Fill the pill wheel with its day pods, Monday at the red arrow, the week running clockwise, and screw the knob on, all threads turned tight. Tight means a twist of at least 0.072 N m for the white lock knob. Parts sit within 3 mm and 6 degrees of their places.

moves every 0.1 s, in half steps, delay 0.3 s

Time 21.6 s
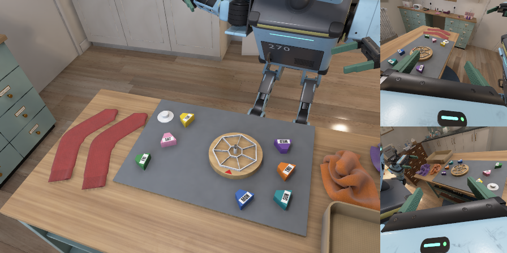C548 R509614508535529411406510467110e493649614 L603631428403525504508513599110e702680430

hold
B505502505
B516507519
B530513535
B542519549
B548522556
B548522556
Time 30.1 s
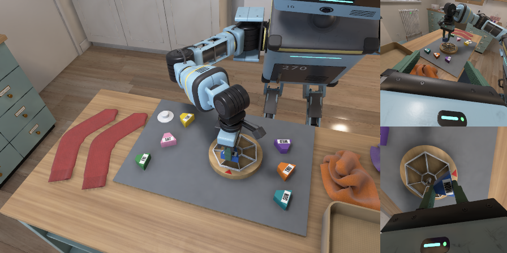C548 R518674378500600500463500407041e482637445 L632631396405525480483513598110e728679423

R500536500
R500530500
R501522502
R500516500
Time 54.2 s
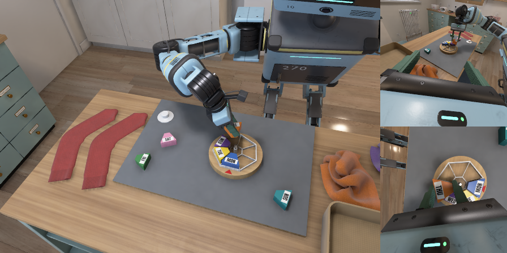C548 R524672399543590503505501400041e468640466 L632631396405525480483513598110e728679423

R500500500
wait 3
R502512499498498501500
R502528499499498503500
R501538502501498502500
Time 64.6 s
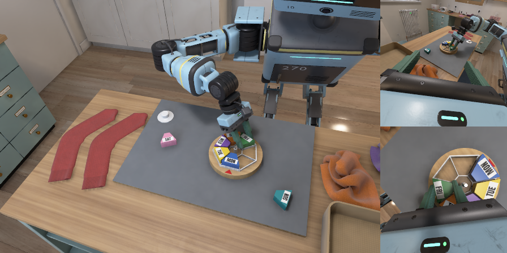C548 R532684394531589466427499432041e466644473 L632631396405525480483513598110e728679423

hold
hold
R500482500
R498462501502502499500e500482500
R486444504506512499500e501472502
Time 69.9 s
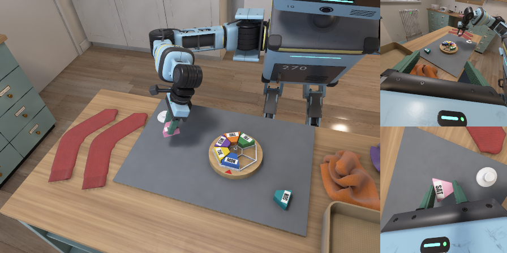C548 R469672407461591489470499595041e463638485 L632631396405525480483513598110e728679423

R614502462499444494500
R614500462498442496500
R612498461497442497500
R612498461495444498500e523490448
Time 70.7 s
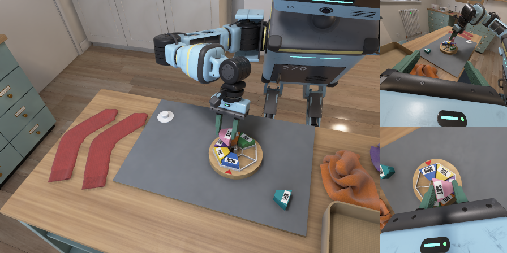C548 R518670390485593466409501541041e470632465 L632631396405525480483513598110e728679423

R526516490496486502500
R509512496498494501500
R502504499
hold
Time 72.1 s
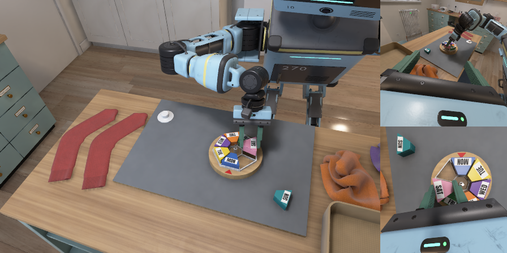C548 R534678385493590458401499515041e475634454 L632631396405525480483513598110e728679423

R500514500
R500508500
hold
hold
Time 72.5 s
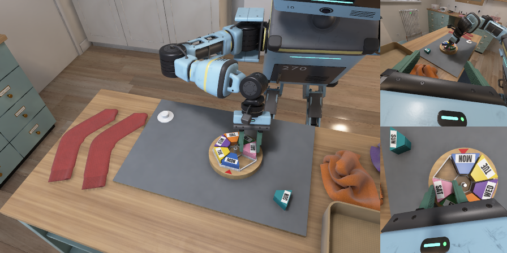C548 R534683385493590458401499515041e475637454 L632631396405525480483513598110e728679423

R500504500500500500510
R500504500500500500507
R500502500
hold
hold
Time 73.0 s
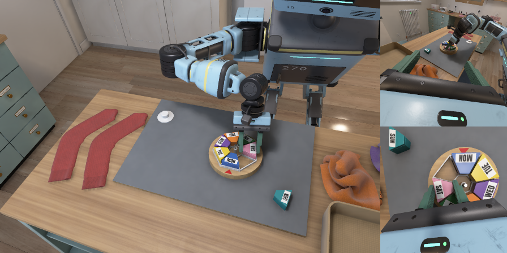C548 R534684385493590458401499515049e475638454 L632631396405525480483513598110e728679423

hold
R500480500e499484503
R501460497502500499500
R510444478507504497500
R521444453514512492505
R533464428522518490500
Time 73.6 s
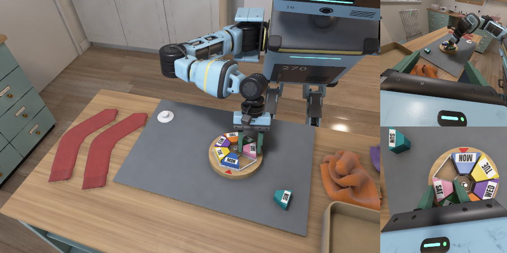C548 R534683385493590458401499515048e475637454 L632631396405525480483513598110e728679423

R539490412526522488504
R540504414526522490500
R535504423523520492500
R531504429521518493500
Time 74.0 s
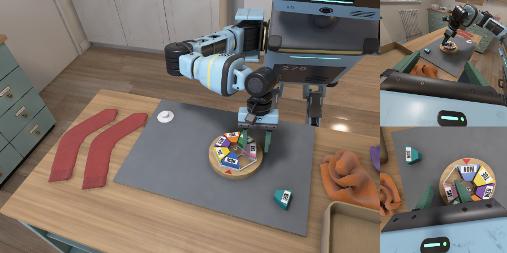C548 R538672375495595468403502523053e483631445 L632631396405525480483513598110e728679423

R528510435519518494500
R524518445516516497500
R522522451514514498503
R517526459511510500500
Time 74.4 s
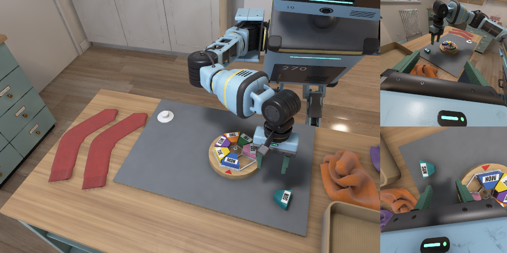C548 R546672358498599487408503538057e503631428 L632631396405525480483513598110e728679423

R510530474506506499500
R501526488502504499500
R498514496500502500500
hold
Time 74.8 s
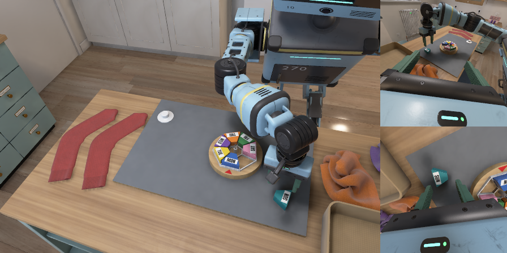C548 R552677348500600499412500548057e523633419 L632631396405525480483513598110e728679423

hold
hold
hold
hold
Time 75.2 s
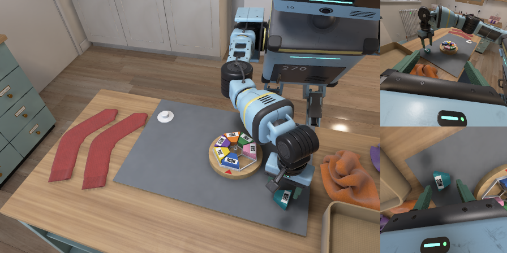C548 R552680346500600500413500549060e525635418 L632631396405525480483513598110e728679423

R503510501
R503524503
R503538503500498500500
R503546501
R503540501
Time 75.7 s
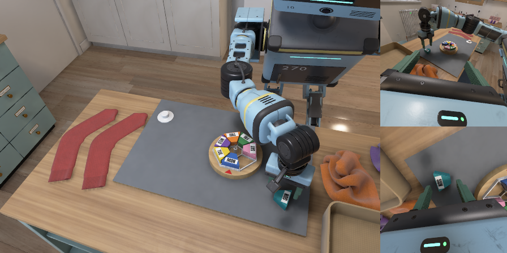C548 R552682346500600500413500549060e525636418 L632631396405525480483513598110e728679423

R500524500
R500512500
R500504500
hold
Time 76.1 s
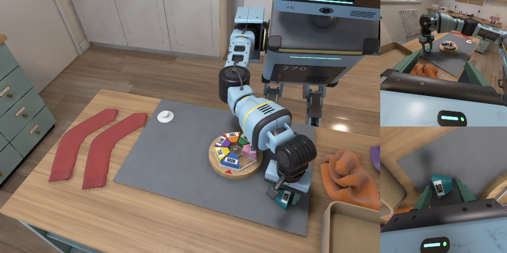C548 R553690347500600500412500548060e524640418 L632631396405525480483513598110e728679423

R500498500498500501478
hold
R500500500
hold
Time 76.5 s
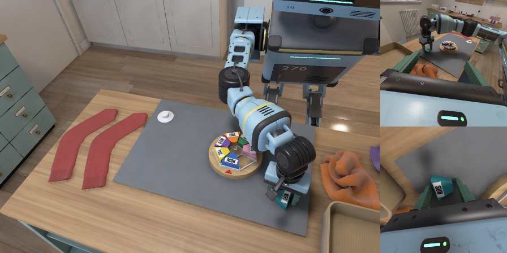C548 R553691347500600500412500548060e523641418 L632631396405525480483513598110e728679423

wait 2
R500482500500500500505
R498460501
R497430503500502500500
R491416513503506501500
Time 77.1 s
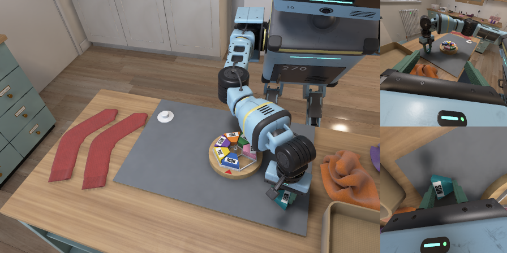C548 R553691347500600499412500548041e523641419 L632631396405525480483513598110e728679423

R473428537502518499500
R453452561500530500500
R437472579500538500500e391478551
R430488593502544499500
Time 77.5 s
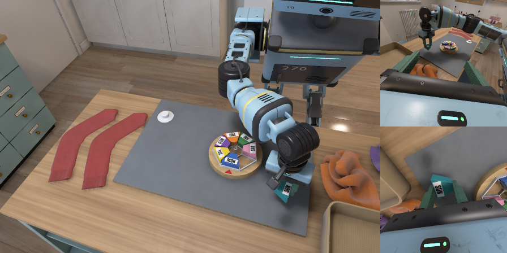C548 R552677348499600500413500550041e523634419 L632631396405525480483513598110e728679423

R432498597504546498500
R437504588504542498500
R453510565502530499500
R472518539502518499500
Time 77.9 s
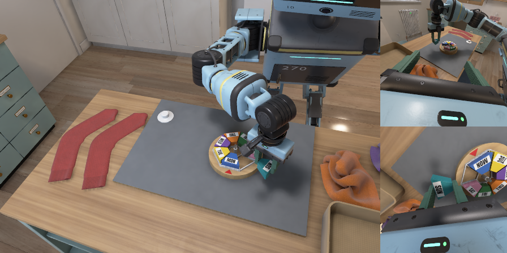C548 R539670364499600499430500572041e501629430 L632631396405524480483513598110e728679423

R488518517
R497510503501502502500
R500502500
hold
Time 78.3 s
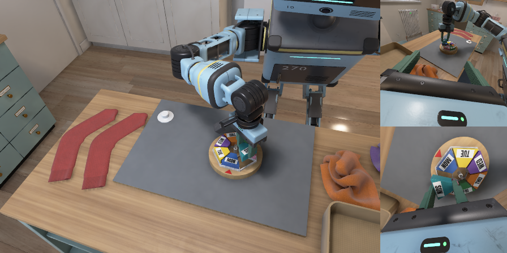C548 R529672378500600500449500586041e486631442 L632631396405524480483513598110e728679423

hold
R500502500
R500514500
R503526501498502501500
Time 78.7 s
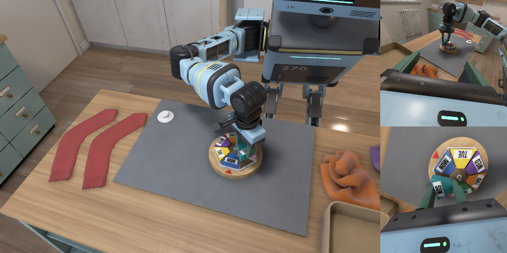C548 R528673378499600500450500586041e486631442 L632631396405525480483513598110e728679423

R503534501
R501536502
R500532500
R500524500
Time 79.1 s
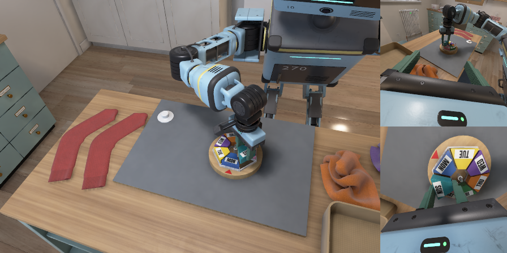C548 R529677379499600499450500587041e485633442 L632631396405525480483513598110e728679423

R500518500
R500514500
R500508500
hold
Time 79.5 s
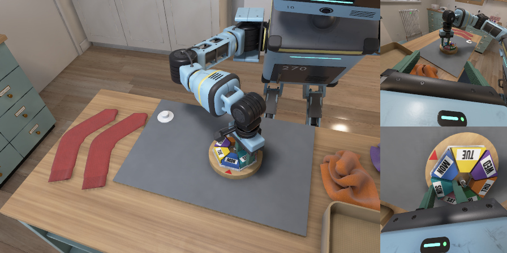C548 R529683378499600499450500587041e484636442 L632631396405525480483513598110e728679423

hold
R500502500500500500510
R500502500500500500507
hold
hold
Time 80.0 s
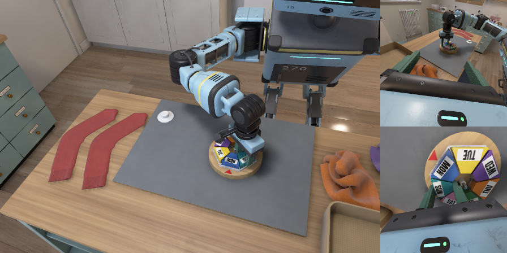C548 R529685378499600499450501587041e484637443 L632631396405525480483513598110e728679423

hold
hold
R500482500
R498462501500498500500
R488444512500488500500
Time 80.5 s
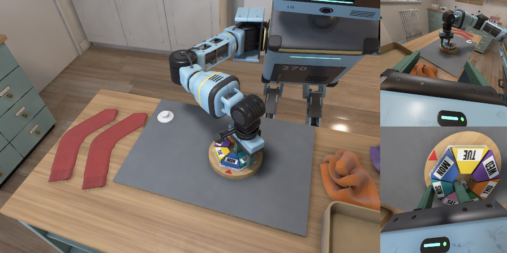C548 R529685379499600499450500587048e484637443 L632631396405525480483513598110e728679423

R472438526500474500500
R449458547500454500500e463482550
R430486564500438500500
R423500572500430500500
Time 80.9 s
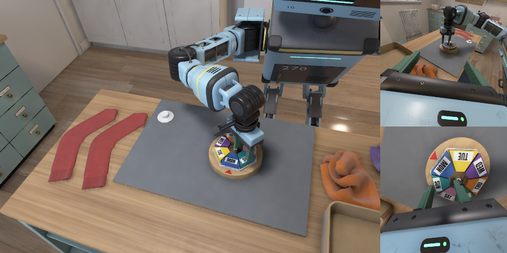C548 R527676380499600499445501583048e484634444 L632631396405525480483513598110e728679423

R423502572500428500500
R424500569501428502500
R423502572503428501500
R425502571502428499500
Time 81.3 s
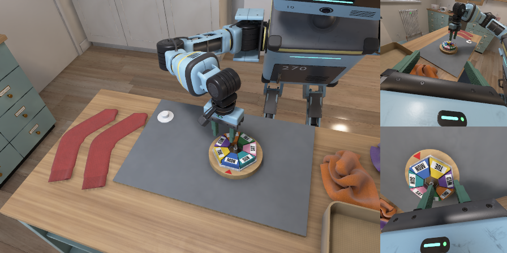C548 R512672394500600499413500549048e473633458 L632631396405525480483513598110e728679423

R423502572500428500500
R423500572501428502500
R425500571501428502500
R424500569502428499500
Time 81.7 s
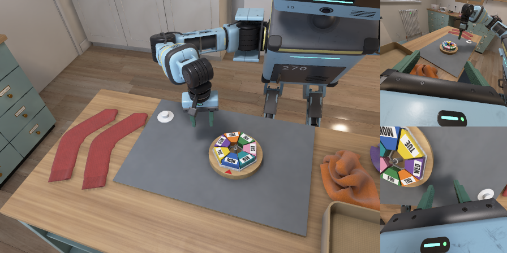C548 R495673410500600499400500496048e465638477 L632631396405524480483513598110e728679423

R422502570502428499500
R424504569500428500500
R426506569500430500500
R434518563501438502500
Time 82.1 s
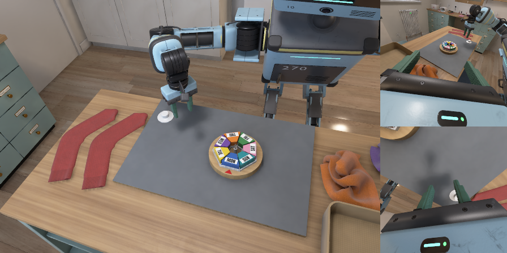C548 R478673426500600500416500445048e462641496 L632631396405524480483513598110e728679423

R446528551501450502500
R467530530500468500500
R486528513500484500500
R497518503
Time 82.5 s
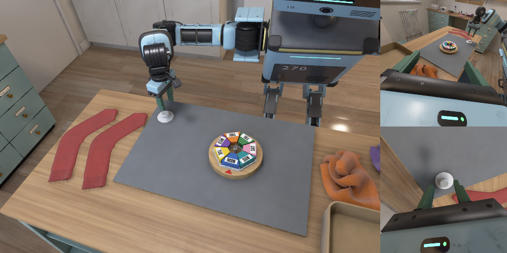C548 R462676440500600500452500412048e463644513 L632631396405524480483513598110e728679423

hold
hold
hold
hold
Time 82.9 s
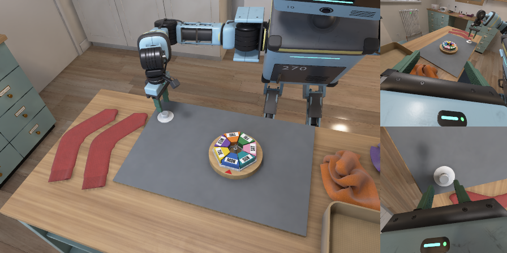C548 R459681443500600500462500407048e464645519 L632631396405525480483513598110e728679423

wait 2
R499512498
R501526497501500502500
R501538497e499508503
R499546498e500508504
R500538500e499504507
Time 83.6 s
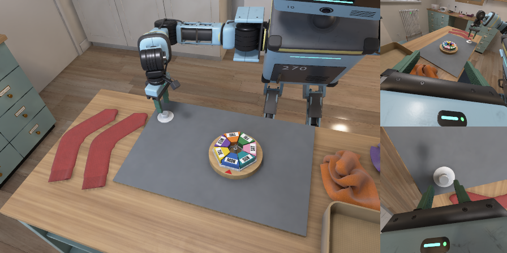C548 R459683442500600500462500408048e464645518 L632631396405525480483513598110e728679423

R500526500e500502504
hold
R500504500
R500500500500500500477
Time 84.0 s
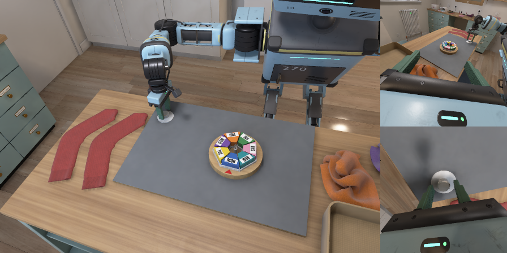C548 R459691442499600500462500408048e464646519 L632631396405525480483513598110e728679423

hold
hold
hold
hold
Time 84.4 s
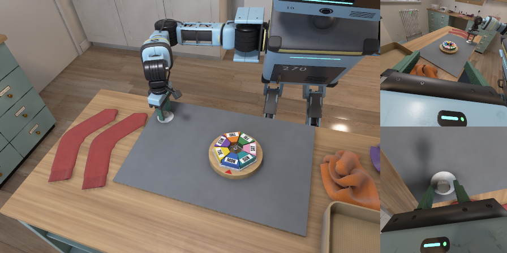C548 R459692442499600500462500408040e464646519 L632631396405525480483513598110e728679423

hold
R500482500
R500462500
R503436497500498500500
R507418492500492500500
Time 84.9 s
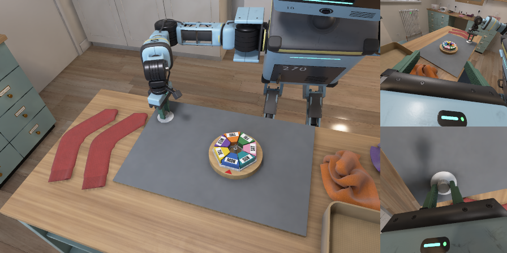C548 R459692442499600500462500408030e464646519 L632631396405525480483513598110e728679423

R530424473500470500500
R552442455500448500500
R567468444502434499500e491484432
R571488439502428499500e496482432
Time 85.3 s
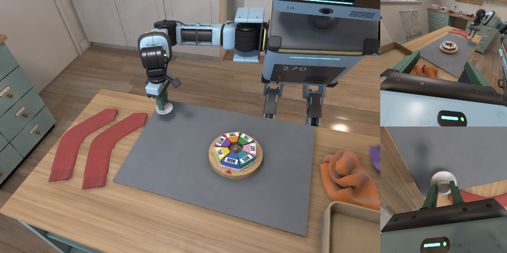C548 R461677441499600499467499406030e463645517 L632631396405525480483513598110e728679423

R573498438500426500500e499482430 Le502500504
R572500437499426498500e504484430
R574498436499426498500
R573498438499426498500
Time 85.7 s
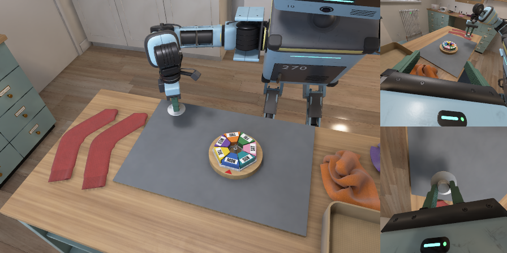C548 R476670428499600500518501402030e462642502 L632631396405524480483513598110e728679423

R573500438500426500500
R573500438500426500500
R574498436499426498500e526484420
R574498436499426498500
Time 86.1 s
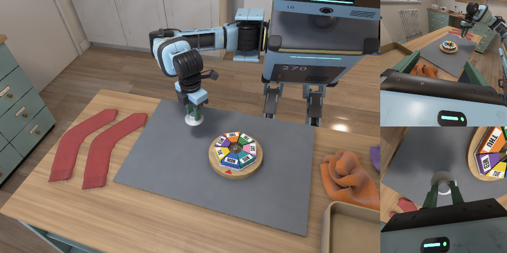C548 R492670415500600500568500427030e463639486 L632631396405525480483513598110e728679423

R573498438499426498500
R570500440500428500500
R563502445500434500500
R554508454497446499500
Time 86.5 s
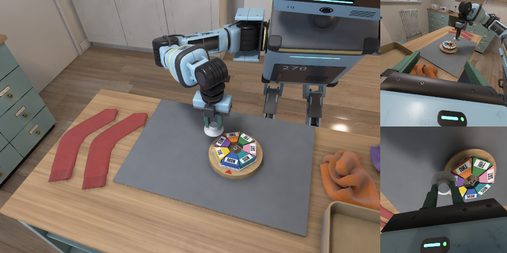C548 R508670401500600500597500475030e468636467 L632631396405525480483513598110e728679423

R535514471497464499500
R519516485500480500500
R508510494500492500500
R501504497
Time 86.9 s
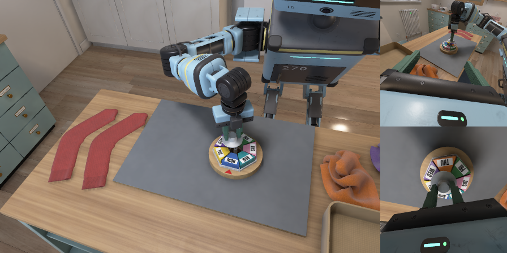C548 R521671390500600500598500520030e477636452 L632631396405525480483513598110e728679423

hold
hold
hold
hold
hold
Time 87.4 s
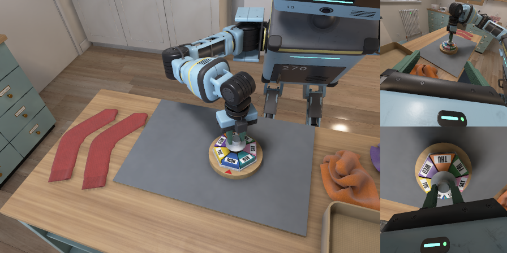C548 R523673388500600500597500526030e478637450 L632631396405525480483513598110e728679423

R498498501
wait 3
R502506499
R502514499499500503500
R502518499
R500516500
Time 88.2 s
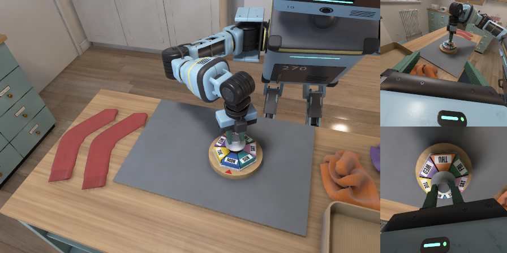C548 R523673388500600500597500526030e478637450 L632631396405525480483513598110e728679423

R500514500
R500514500
hold
hold
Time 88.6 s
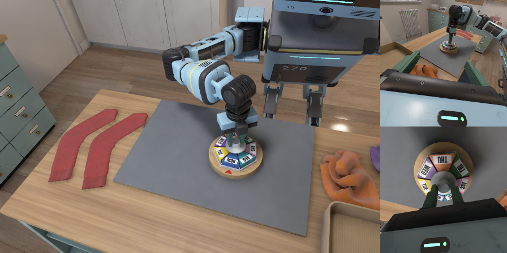C548 R523676388499600500597501526030e478638450 L632631396405525480483513598110e728679423

R500502500500546500504e498478505
R500500500500594500500e499468507
R500500500500612500500
R500500500500612500500
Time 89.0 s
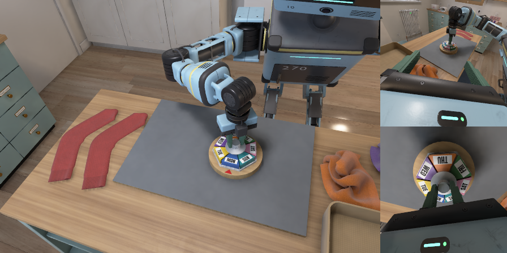C548 R523677388499600499597502525030e478639450 L632631396405525480483513598110e728679423

R500500500498612501500e500492504
R500500500498612501500
R500500500500612500500
R500500500499612498500e500488504
